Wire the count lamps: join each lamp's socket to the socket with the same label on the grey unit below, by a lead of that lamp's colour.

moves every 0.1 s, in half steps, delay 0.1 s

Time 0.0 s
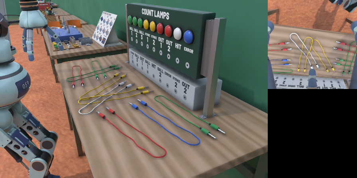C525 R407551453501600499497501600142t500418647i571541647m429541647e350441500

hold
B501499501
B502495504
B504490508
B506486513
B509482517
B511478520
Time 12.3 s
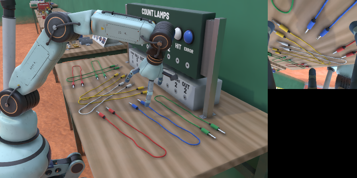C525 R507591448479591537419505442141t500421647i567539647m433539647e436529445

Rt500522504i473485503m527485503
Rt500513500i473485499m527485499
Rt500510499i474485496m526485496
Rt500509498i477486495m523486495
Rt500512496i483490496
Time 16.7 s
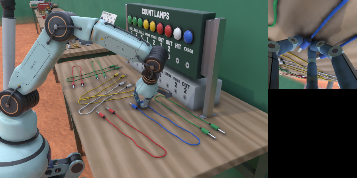C525 R504612453481590538419508442011t500472647i503501646m491504649e436529448

R498504498t500502499i501501501
R496488497t500517492i483491487m524487483
R498466500498498502500t500531483i468483468m539479463
R499444504496482499500t500534479i463480458m542477454
R501436506495464497500t500528485i467483468m537481464
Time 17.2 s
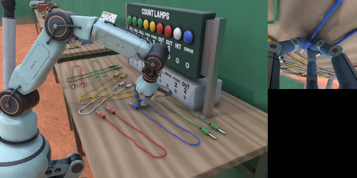C525 R503609453480591537419506441006t500477646i503500645m494502648e435528448

R502448509491446492500t500528484i467482466m538480462
R502462511490432490500
R499474512492426488500t500526486i468483469m536481465
R499482512495426487500
R498486512497426487500
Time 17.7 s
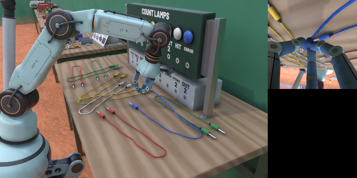C525 R503596455473595517460505408005t500478645i503501645m494501648e434528452

R498488512499426487500
R499492512501426488500t500528484i467482466m538480461
R500492510502426488500t500531481i464480460m541479455
R498494510504426491500t500534478i461479454m543477449
R498494512504426493500t500536476i460478451m544477446
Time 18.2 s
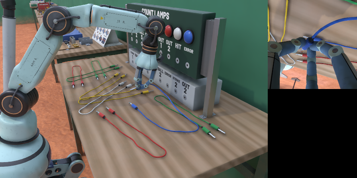C525 R503593457480598499530505405004t500478645i503501645m494501647e429524457

R498494512506426493500m544477445
R498494512505424495500i461478451
R498496510505426497500
R500496510504426499500
R499496512502426498500
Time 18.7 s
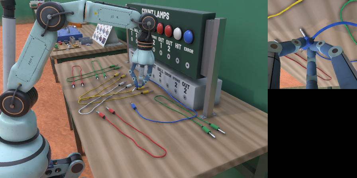C525 R503592460490599491585504448004t500479645i502501645m494501647e423521459

R498498510500426500500
R498496510500426500500
R498498512498426500500
R498498510496426499500
R498498510496426499500
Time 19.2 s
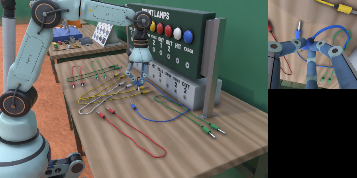C525 R503591463498599486598504517004t500479645i502501645m494501647e418518460

R498500510495426497500
R498500510493426494500
R498500510493426494500
R498502510493426492500
R496504507494424489500
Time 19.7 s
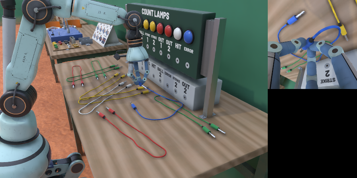C525 R503591465513598484564504577004t500479645i502501645m494501647e411514460

R496504507495424487500
R498508508497426487500
R500514508499426487500
R501520506501426486500
R503526507503428484500
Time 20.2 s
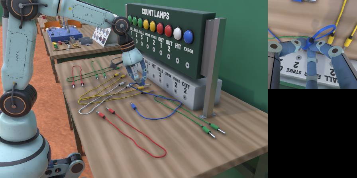C525 R503593468533594496499505600004t500479645i502501645m494501647e400511458

R505534505505438487500
R507540506504454491500
R507540506501474494500
R507534504500490498500t500533478i462479454m543478449
R504520503t500529483i466481464m539480459
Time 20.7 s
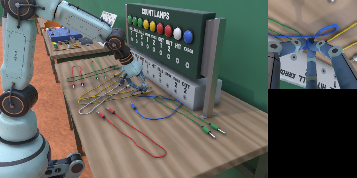C525 R505602470540590516453505588004t500479645i502501645m494501647e400511458

Rt500525486i469483469m536481465
hold
hold
R522496513500504500500
R546492526500508500500
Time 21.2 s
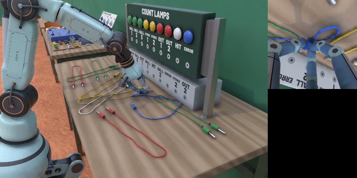C525 R506604471540590516452505588004t500478645i502501645m494501648e402511458

R558492535500510500500
R560492535500510500500
R551496529
R537502520
R526504514
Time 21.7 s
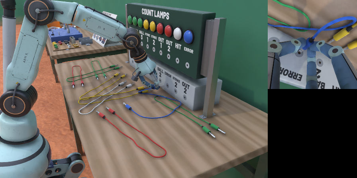C525 R520603479540591514458505591004t500478645i502501645m494501648e413516460

R520504510
R517502508
R513500507
R507500504
hold
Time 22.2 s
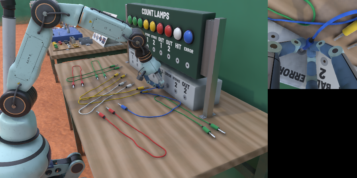C525 R525603482540591514458505591004t500478645i502501645m494501648e418518461

hold
hold
hold
R507500504
R515500507
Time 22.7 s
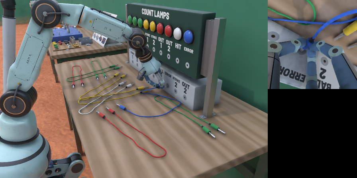C525 R525603482540590514458505591004t500478645i502501645m494501648e419518461

R515500507t500527484i467481466m538480461
R515500507t500531481i464480460m540479455
Rt500534478i461478454m543477449
Rt500535476i460478450m544477445
hold
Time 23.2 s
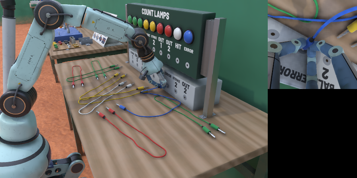C525 R527604483540591514458505591004t500479645i503501645m494501647e421520461

hold
R511498504t500534477
R517498508
Rt500529481
Rm542477446
hold
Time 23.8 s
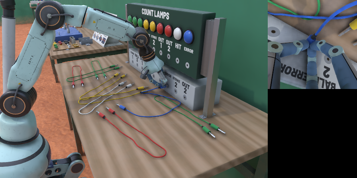C525 R528603483540591514458505591001t500484642i504501646m495502647e422520462

R508504502
hold
hold
R504504499i460478450m542477447
R500504498t500522488i469483467m533482465
Rt500506499i493497491m509497489
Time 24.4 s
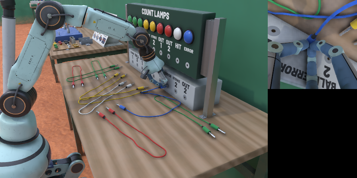C525 R528603483540590514458505591001t500484642i504501646m495501647e422520462

R499506496t500494504i514509500m488509499
R486506489t500492505i517510502m485510500
R473506482t500489505i515508503m485510502
R467504483t500492503i510505502m491506502
R470500486t500498500i504502500m497502500
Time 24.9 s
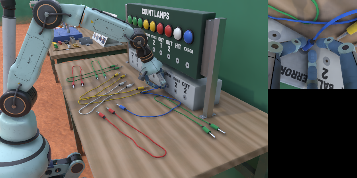C525 R525604481541590514458505591026t500477647i517510646m483510646e419518461

R484500490t500501499
R495500497t500503499
hold
hold
Rt500505500i496498500m503498500
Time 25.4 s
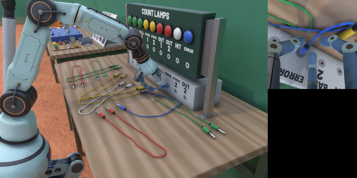C525 R521604479541590514458505591031t500476647i521512646m480512646e415517460

R502502500
Rt500505500m503498500
Rt500505500i496498500m504498500
Rt500505500i496498500m503498500
Rt500505500i496498500m504498500
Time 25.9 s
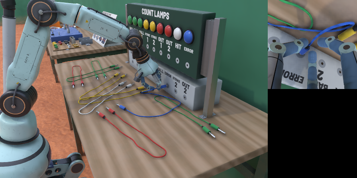C525 R522604479540590514458505591020t500483647i516510646m484510646e416517460

Rt500505500i496497500m504498500
R504500503t500505500i496497500m504498500
R509500506t500501499i496497500m504498500
R516500510t500500499i496498500m504497500
R520502510i496498500m504497500
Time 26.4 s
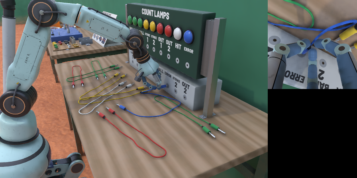C525 R523604480540590514458505591010t500486647i511506647m489507646e416517460

R522502511i496498500m499500500
R524500513t500501500i496497500
R526502514t500506497i493495495m506494496
R514506509
Rt500510496i490492493m509494496
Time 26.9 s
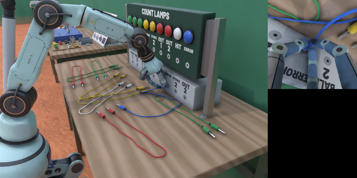C525 R527603482540591513458505591009t500483647i508508648m492506646e420519461

Rt500511496i492492494m507494496
R504504503t500512495i491492494m508493495
Rt500509496i493493495m506495496
R502504502t500503499i498498499m502498499
R500504502t500498500i501500500m499500500
Rt500496500i503501500m497502500
R500504500t500495500i505502500m495503500
R489504496t500491499i514506500m489506501
R476500489i513505500m489505501
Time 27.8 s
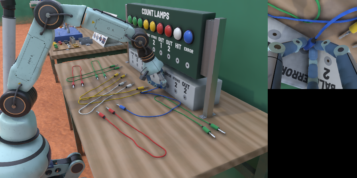C525 R527604482540590514458505591013t500479648i509508646m491507645e421519461

R472498486t500499499i509503500
R476500489
R485500493i501499500m498500500
R495500497t500502500
Rm499500500
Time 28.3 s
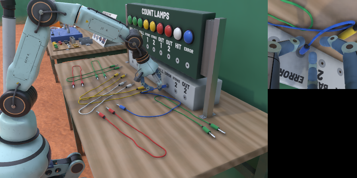C525 R522604479541590514458505591031t500475646i520512646m481512646e416517460

hold
Rt500505500i496498500m504498500
Rm504498500
R498500500t500505500m504498500
Rt500505500i496498500m504497500
Rt500505500i496498500m504497500
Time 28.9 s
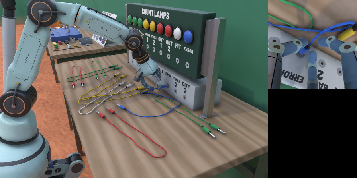C525 R521604479540590514458505591023t500481646i518510646m483510646e416517460

Rt500505500i496498500m504497500
Rt500505500i496498500m504498500
R502500502t500505500i496498500m504498500
R505500503t500505500i496498500m504498500
R511500506t500501499i496497500m504497500
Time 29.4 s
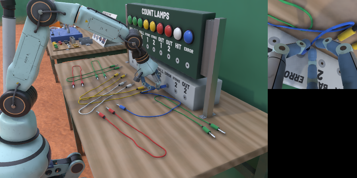C525 R521604479540590514458505591011t500487647i512507646m489507647e416517460

R518502510t500500499i496497500m504497500
R524502513i496497500m503497500
R524502511i495498500m501497501
R524502511t500502499i494497499m502496500
R526504514t500501500i493497499m502495501
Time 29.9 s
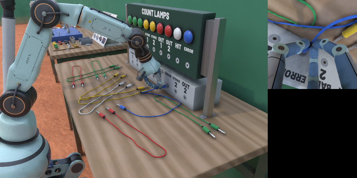C525 R524603480540591513458505591005t500486647i509505648m496506646e419518461

R518502510i492496498m503495500
Rt500507497i488494493m506493495
hold
Rt500509497i487494493m507493495
R511504506i488495493
R507504506t500504498i494498495m501496497
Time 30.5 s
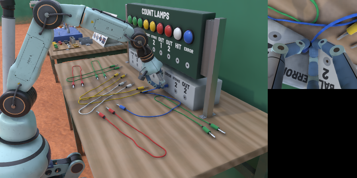C525 R526603481540591513459505591003t500486647i508503649m497505647e420519461

R502504502t500497499i504504498m491502499
R498504500t500492499i511508498m484506499
R492502498t500491500i512508500m484507501
R482494490500500500500t500492500i510506500m488506501
R471484482500506500500t500497500
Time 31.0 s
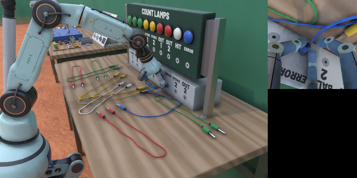C525 R525604481540590514458505591025t500478647i517510647m483510646e419518461

R462482476500530500500i502501500m498501500
R461484473498554500500t500501500
R459488473498566502500
R459490473500572502500
R461490471500574500500
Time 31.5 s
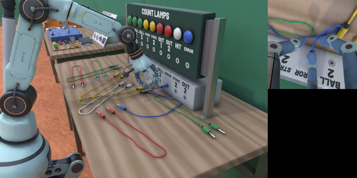C525 R514600473542591496498505600031t500476646i520512647m479512647e409514460

R463492470498574500500
R465494472498574502500
R467494473500576500500
R465496472500576500500
R465496470500574500500
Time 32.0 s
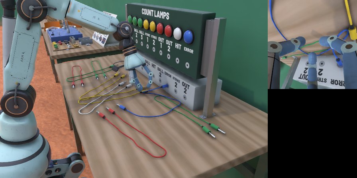C525 R504598465530591470563504577031t500477646i520512647m479512647e406513461

R467498471500574500500
R467498471500574502500
R469498473498572502500
R469500471498574500500
R470500469500574500500
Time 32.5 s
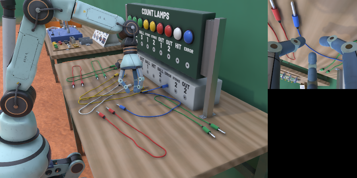C525 R494597456503591458598505518031t500477646i520512647m479512647e411515462

R472500470500572502500
R470500469500574502500
R470502469500574500500
R470500469498574500500
R470502469498574500500
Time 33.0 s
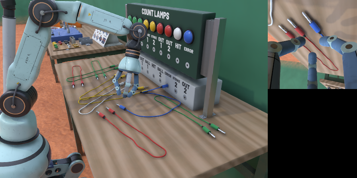C525 R485597448475591466586505450031t500477646i520512647m479512647e417517460

R472504470500572502500
R470504469500572502500
R470504469500572500500
R470504469500574500500
R470506469500574500500
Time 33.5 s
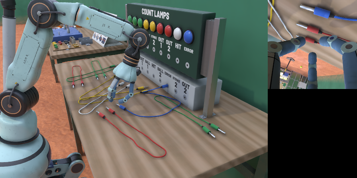C525 R476598440459591491533505406031t500477646i520512647m479512647e419518456

R472508470500574500500
R471508471500572502500
R471508471500574502500
R471512471498574500500
R473514474498572500500
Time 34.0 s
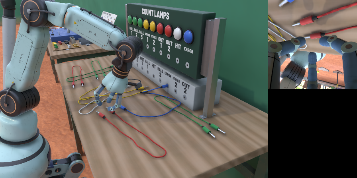C525 R468600433463590520463506407031t500477646i520512647m479512647e416516451

R478514479500562500500
R483516484500552500500
R488518489500534502500
R491518494500518500500
R496512497500508500500
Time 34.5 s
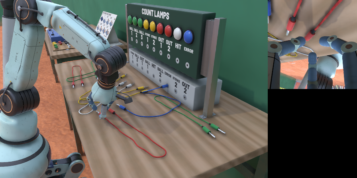C525 R464605428476590536424506435031t500477646i520512647m479512647e412514449

hold
hold
hold
Rt500488500i491495500m507495500
hold
hold
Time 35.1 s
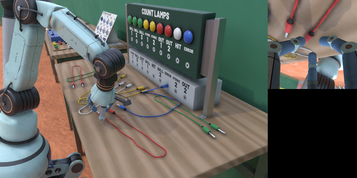C525 R463606428477590536423506436031t500474646i519511647m480512647e412514449

Rt500496500
hold
Rm501500500
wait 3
R495516503t500505500i496498500m505497500
R493530505
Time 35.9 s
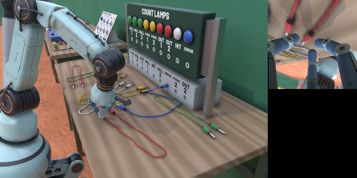C525 R463606428477590536423506436027t500464647i512507647m487508647e412514449

R495534503t500505500i496497500m505497500
R498530502t500505500i495497500m505497500
R500518500t500505500m505497500
Rt500505500i499499502m506497499
Rt500505500
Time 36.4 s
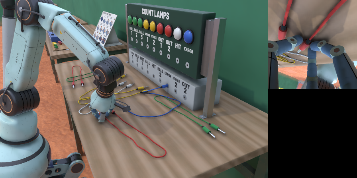C525 R462612429477590536423506436013t500471647i503502645m491504648e413515448

Rt500506500
hold
R498510502498500502500t500507500
Rt500508499
Rt500508499
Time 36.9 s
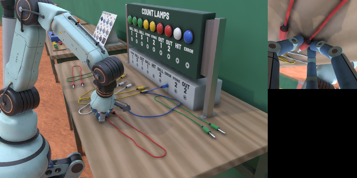C525 R463612429478590536423507436011t500472648i502502646m491504649e413515448

R498510500t500509499
R498508500t500511495i491495494m515493491
R496504499t500526486i474485477m533483473
Rt500538475i462478455m544477451
R500498500t500539472i460477448m545476444
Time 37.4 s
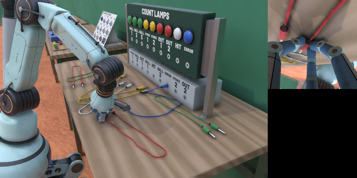C525 R462612429477590536423506436006t500477647i502501646m492502648e413515448

R502482500t500534478i463478456m543478452
R502462500500498500500
R508440502500484500500t500528484i468480466m538481462
R518426504500468500500t500526485i469481468m537481464
R525434507500450500500t500528483i467480465m539480461
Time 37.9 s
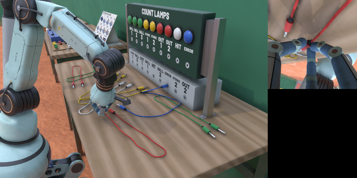C525 R463604429475591535426506433004t500480645i501502645m493501648e411514449

R529448506500434500500t500532480i464478459m542479455
R533460507500428500500t500535477i462477453m544477449
R533466509502426500500t500536475i461476449m545477445
R532474511502426502500t500534477i462477453m544478449
R533478509500428500500t500529482i466479463m540480459
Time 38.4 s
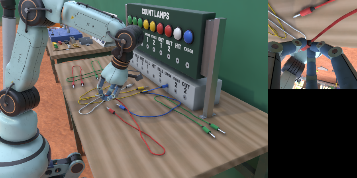C525 R471590430461591514477506403004t500480645i501502645m493501648e416516450

R535482509500426500500t500528484i468480466m539481462
R533484509500426500500t500531480i465478459m542479455
R532486511500426500500t500528483i467480465m539480461
R532488511500428500500t500531480i464478459m542479455
R535490509500426500500t500534477i462477453m544478449
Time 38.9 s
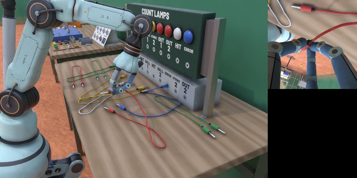C525 R480585432460591485546505411004t500480645i501502645m492501648e419518454

R533492509502426500500t500536475i461476449m545477445
R531494509502426500500
R533494509500426498500
R533496509500426498500
R531496509500426500500
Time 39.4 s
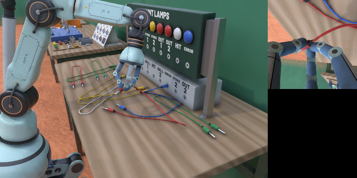C525 R490583434480591463593505463004t500480645i501502645m492501648e416517457

R531498507500426500500
R533500507502426500500
R531502507502426500500
R532504505500426498500
R530504504500426498500
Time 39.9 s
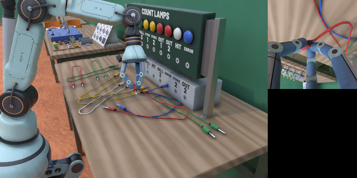C525 R499583436509591459595506532004t500480645i501502645m492501648e408513458

R529506506502426500500
R529508506502426500500
R530512504500426500500
R528514504500426498500
R530516502502424498500t500532479i464477456m543478452
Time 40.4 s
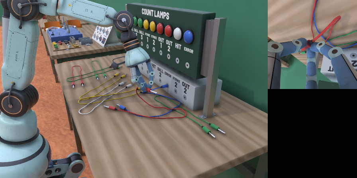C525 R508585438533591474552505586004t500480645i501502645m492501648e403511458

R530520502502424500500t500535476i462476450m545477445
R530526504500424500500
R530534504500426498500t500533479i464477456m543478452
R530540504500428498500t500529482i466479462m540480458
R525548505500438500500t500533479i464477456m543478452
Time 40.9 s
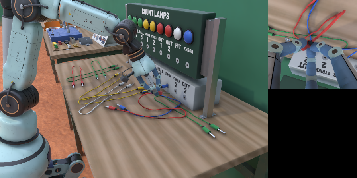C525 R517591440542590502484505599004t500480645i501502645m492501648e408513455

R521550506500454500500t500536475i461476449m545477445
R515544505500476498500
R509534504t500534477i463477453m544478449
R504520503500498500500t500529483i467479463m540480459
Rt500526486i470480469m538482465
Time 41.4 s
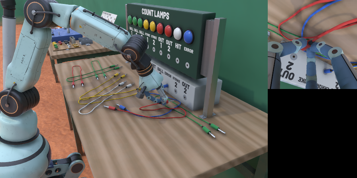C525 R522603441540590516452505587004t500480645i501503645m492501648e419517452

hold
Rt500526485i469480468
R502500500
R515498507500500498500
R527498516503498495500
